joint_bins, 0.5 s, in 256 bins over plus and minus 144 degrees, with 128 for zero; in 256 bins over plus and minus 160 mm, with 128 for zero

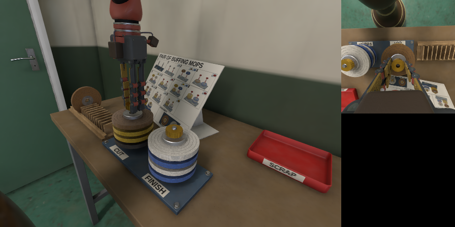R joints 15 0 33 105 1 42 -167, 483 -114 164, 0 1 -100, 47 88 1, 38. Torso joints 254. Base. Camera 87 -328 344, 87 21 -44, 25 -97 4

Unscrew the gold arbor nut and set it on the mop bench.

128 128 127 127 128 131 145 54 128 128 128 128
